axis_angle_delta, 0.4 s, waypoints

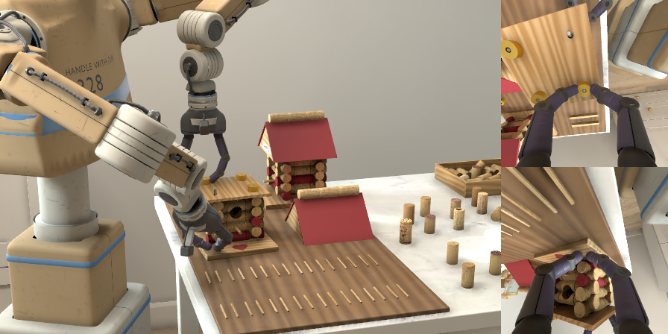R 292 37 36, 6 66 -75, -100 8 0, 4, tips 0 -10 146, 0 10 147. L 249 151 141, 0 0 -100, -94 -34 0, 14, tips 0 15 145, 0 -15 146. Base. Camera 706 -1444 658, -21 93 -29, 98 22 -1

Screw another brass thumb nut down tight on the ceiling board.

right position: -0.1 -0.2 -0.6; rotation: -0.91 0.41 -0.04 0.7; gripper: 0.8; thumb: 0.0 -0.3 0.1; index: 0.0 0.2 0.1
left position: 0.1 0.0 0.2; rotation: 0.00 0.01 -1.00 5.3; gripper: 0.1; thumb: 0.0 -2.9 -1.7; index: 0.0 4.1 -2.7
base: 0.0 0.0 0.0
